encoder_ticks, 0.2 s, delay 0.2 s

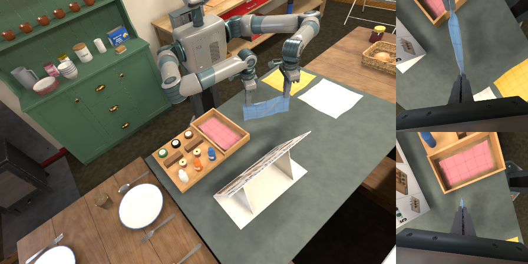R joints 99 18 -85 100 -81 96 12, 567 -17 190, 1 0 -100, -94 34 -1, 2. L joints 99 33 -86 94 98 -98 -48, 633 168 189, 0 0 -100, -94 34 0, 2. Torso joints 623. Base. Camera 1268 -492 985, -64 16 -75, 44 88 -19
3175,2257,1085,3180,1128,3145,2181,2,3174,2423,1067,3120,3161,931,1503,2,623,0,0,2048

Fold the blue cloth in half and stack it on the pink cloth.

3188,2342,1088,3355,1169,3132,2453,3,3176,2347,1070,3134,3173,945,1418,3,623,0,0,2048
